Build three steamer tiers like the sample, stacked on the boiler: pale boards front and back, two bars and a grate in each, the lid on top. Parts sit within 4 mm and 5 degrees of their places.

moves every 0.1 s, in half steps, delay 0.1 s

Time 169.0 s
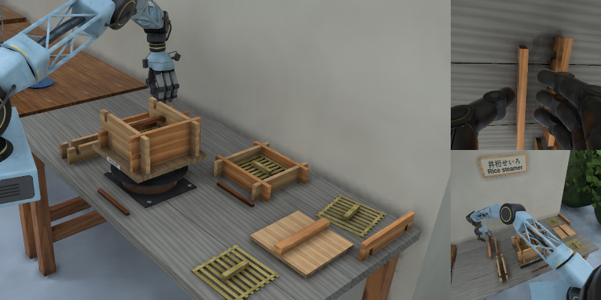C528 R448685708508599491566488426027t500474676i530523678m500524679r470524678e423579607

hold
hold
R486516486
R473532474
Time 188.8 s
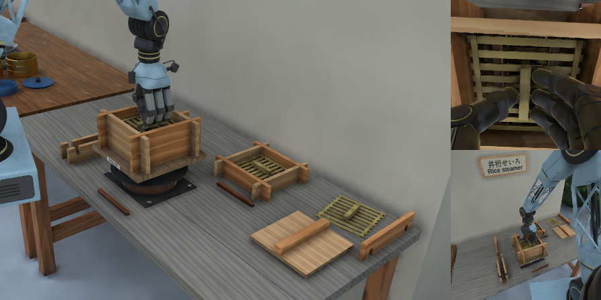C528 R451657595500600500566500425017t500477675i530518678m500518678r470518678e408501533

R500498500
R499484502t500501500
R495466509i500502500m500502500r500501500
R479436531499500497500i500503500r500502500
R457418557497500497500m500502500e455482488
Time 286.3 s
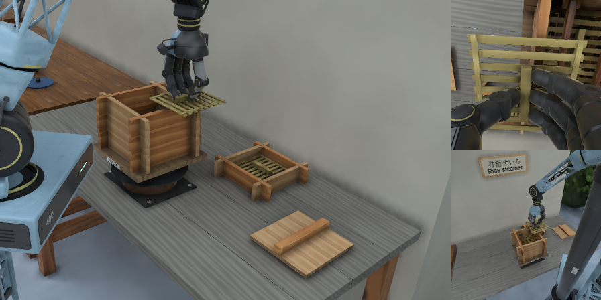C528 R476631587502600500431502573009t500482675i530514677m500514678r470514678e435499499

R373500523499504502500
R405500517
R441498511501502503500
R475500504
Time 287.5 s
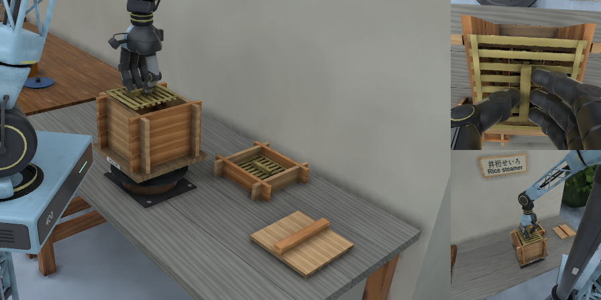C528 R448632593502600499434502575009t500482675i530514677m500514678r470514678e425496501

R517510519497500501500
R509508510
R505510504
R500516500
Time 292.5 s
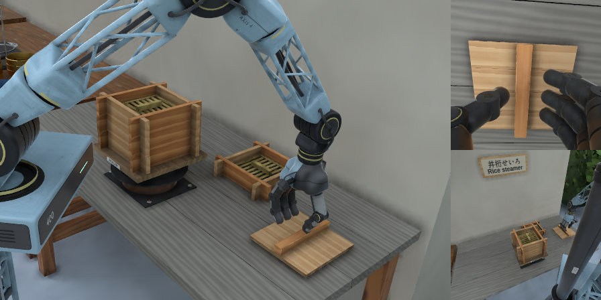C528 R554688521497600501433497574042t500465675i530532678m500531678r470532678e491536476

hold
hold
R512514513501500498500
R524532523
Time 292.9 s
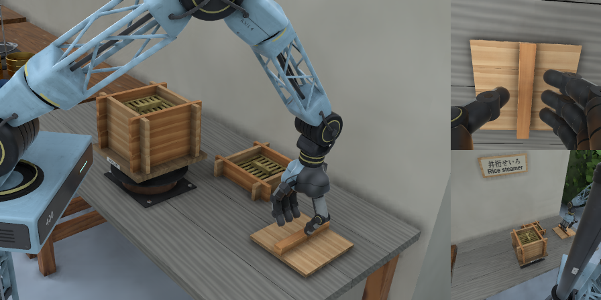C528 R555690520497600502433497574042t500465675i530532678m500531678r470532678e491537476

R524548528
R520550522
R511540512
R505526504
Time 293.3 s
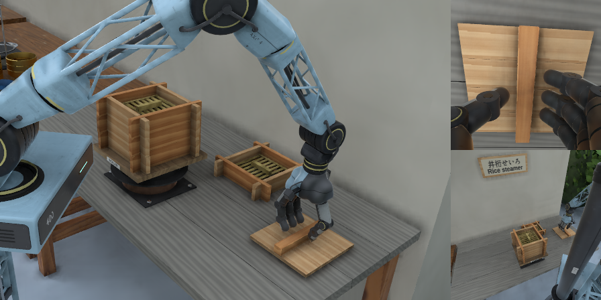C528 R559696525497600502433497574042t500465675i530532678m500531678r470532678e496544480

R501512498
hold
hold
hold
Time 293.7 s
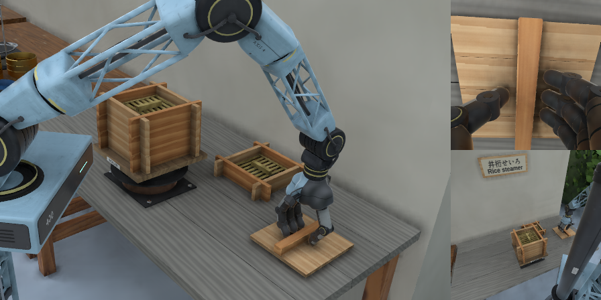C528 R560701526498600502433497574042t500465675i530532678m500531678r470532678e498547481

Ri500498500m500498500r500498500
Rt500504501i500495500m500494500r500495500
Ri500495500r500495500
Rt500504500i500495500m500494500r500495500
Rt500505500i500495500m500494500r500495500
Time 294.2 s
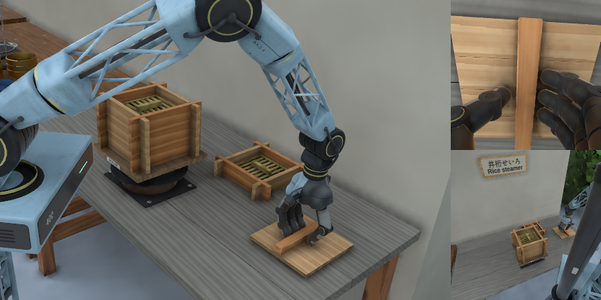C528 R560701526498600502433497574035t500468676i530527678m500527678r470528678e498547481

Rt500506500i500495500m500494500r500495500
Ri500495500m500494500r500495500
Rt500505500i500495500m500499500r500495500
Rt500505500i500495500r500495500
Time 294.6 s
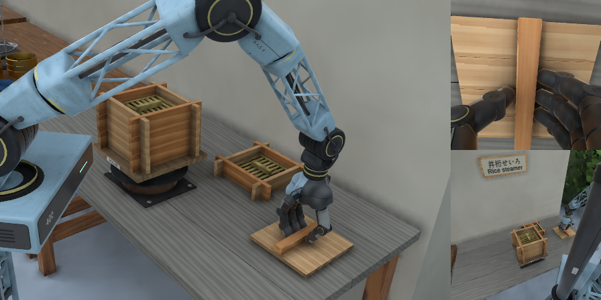C528 R560701526498600502433497574025t500473676i530523678m500522679r470523678e498547481

Rt500501500i500499500r500499500
Rt500508497i500496498m500493498r500496498
Rt500515494i500492497m500490497r500492497
Rt500521491i500488496m500487496r500489496
R500486500
R500466500t500520492m500488496r500489496
R499432502i500489496
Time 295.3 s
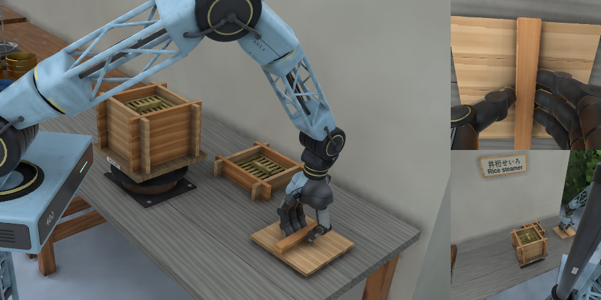C528 R560701526498600502433497574020t500476675i530520678m500520678r470520678e498546481

R497402508
R481386529
R461384556
R435386587
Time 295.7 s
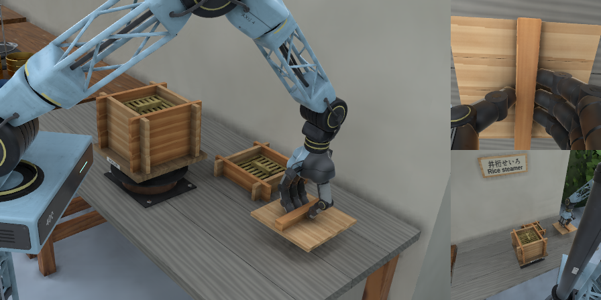C528 R559684527498600502433497574020t500476675i530520678m500520678r470520678e490536479

R415386602
R403386606
R398386602
R395386594
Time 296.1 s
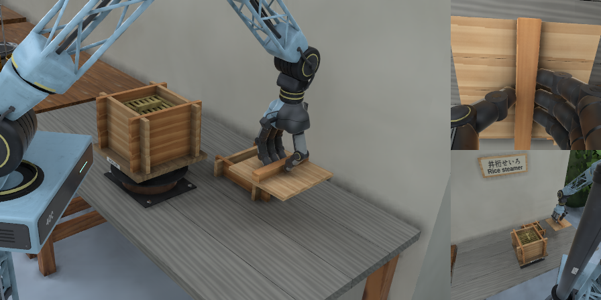C528 R541658549499600502433498574020t500476675i530520678m500520678r470520678e475521486

R393386587
R387386579499500502500
R384390571
R377406565
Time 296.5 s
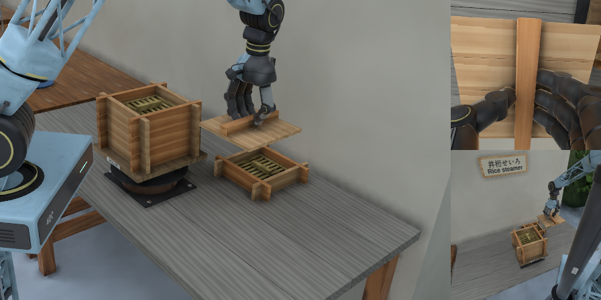C528 R522638564499600502433498575020t500476675i530520678m500520678r470520678e456508491

R376428558
R372458550499500502500
R368482544
R365496535
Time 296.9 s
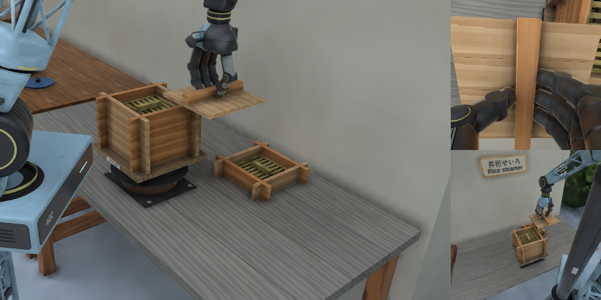C528 R493623577499600501433499575020t500476675i530520678m500520678r470520678e439499492

R363500528
R364506520
R375514513
R409522506499500502500
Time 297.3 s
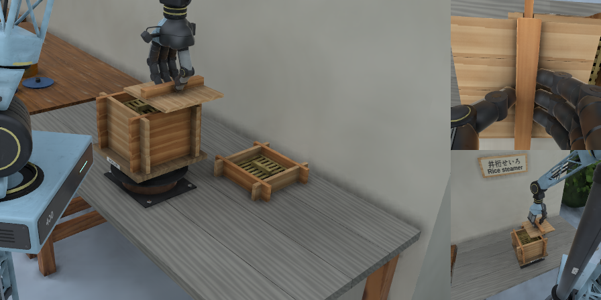C528 R466624582499600501433499575020t500476675i530520678m500520678r470520678e426495493

R449524501
R481516500
hold
R498498499
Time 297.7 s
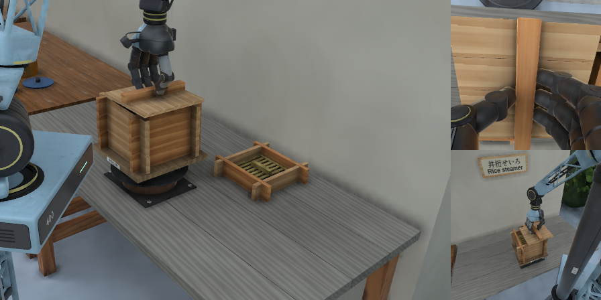C528 R456628583499600501433499575020t500476675i530520678m500520678r470520678e422494494

hold
R499498502
R495500513
R489504530
R483508547502500501500
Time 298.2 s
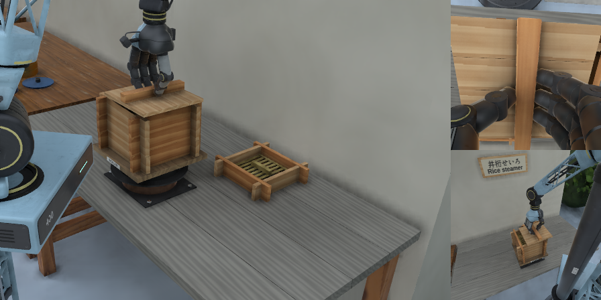C528 R455628585498600501433498575020t500476675i530520678m500520678r470520678e422494494

R478508556
R481506546501500503500
R486504533
R495504515502500501500
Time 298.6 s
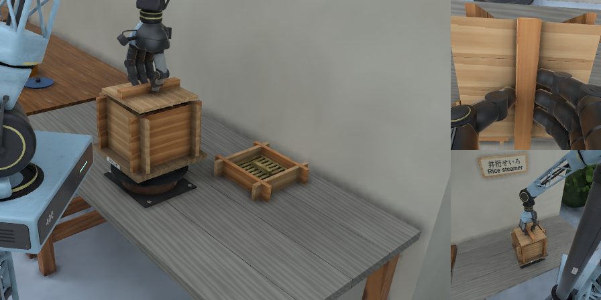C528 R452630595497600501433497575020t500476675i530520678m500520678r470520678e428497500

R497506503
R499508497
R501512498
R500512500
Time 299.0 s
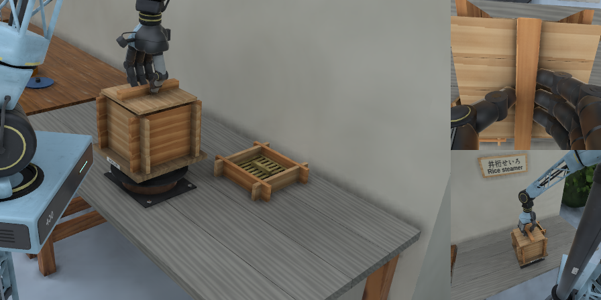C528 R451632596497600502434497575020t500476675i530520678m500520678r470520678e429498502

R500510500
R500506500
hold
hold
Rt500510496i500494498m500494498r500495498
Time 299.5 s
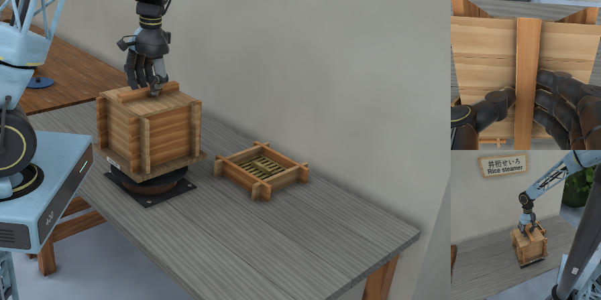C528 R451634596497600502433497575022t500475676i530520678m500520678r470520678e431499503

Rt500500501i500499500m500499500r500499500
Rt500499500i500501500m500501500r500501500
hold
Rt500500499i500501500m500501500r500501500
Rt500499500i500501500m500501500r500501500
Rt500495500i500506500m500505500r500505500
Rt500490500i500510500m500511500r500510500
Rt500490500i500510500r500510500
Rt500494500
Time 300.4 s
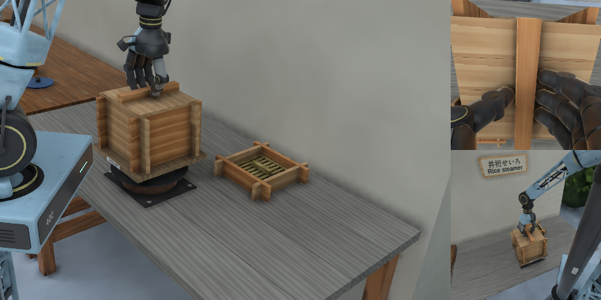C528 R451634596497600502433497575032t500470676i530526678m500526679r470526678e431499503

Rt500498500
hold
R498496499
R498486499
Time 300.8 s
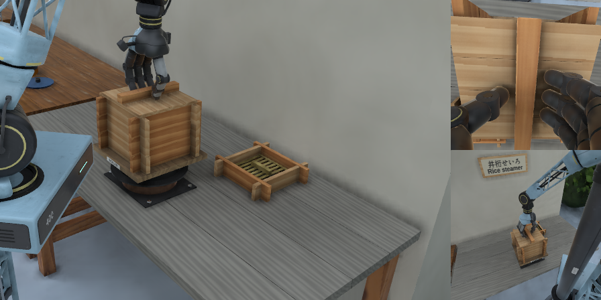C528 R451634596497600502433497575044t500465676i530533678m500533679r470533678e431499503

R497464497
R494438494
R481416481
R460406464
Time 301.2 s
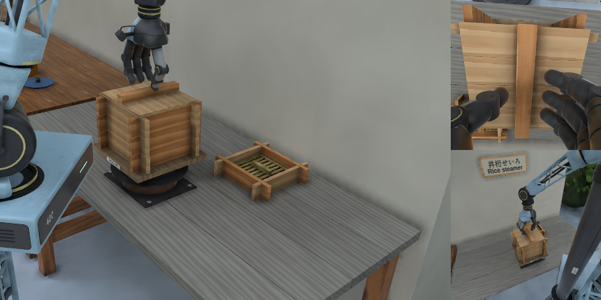C528 R450625595497600502434497575044t500465676i530533678m500533679r470533678e427497500

R445404453
R443408452
R456426463
R476452479
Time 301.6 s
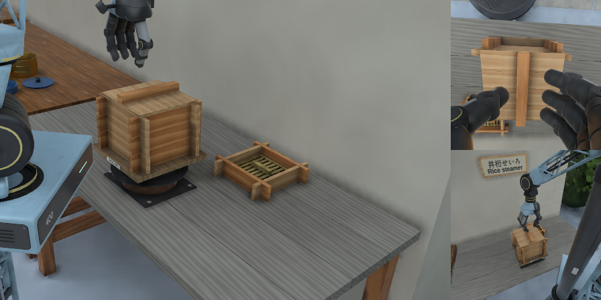C528 R440606586498600503433497575044t500465676i530533678m500533679r470533678e406491487

R493476491
hold
hold
hold
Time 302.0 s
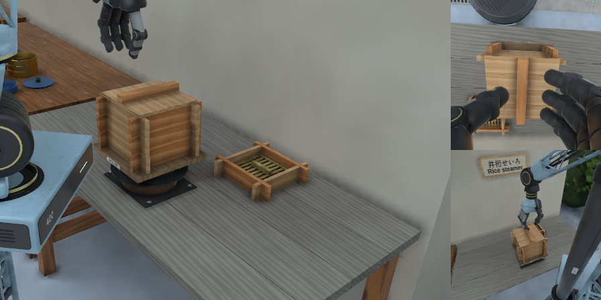C528 R438601584497600502434497575044t500465676i530533678m500533679r470533678e398490484

hold
hold
hold
hold
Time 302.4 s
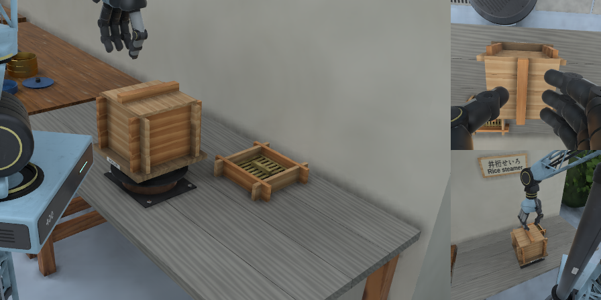C528 R438602584497600502434497575044t500465676i530533678m500533679r470533678e398490484

hold
hold
hold
hold
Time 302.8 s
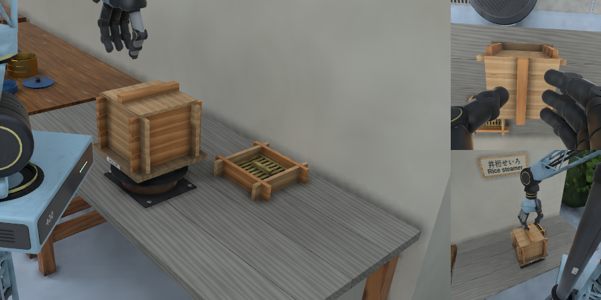C528 R438602584497600502434497575044t500465676i530533678m500533679r470533678e398490484

done
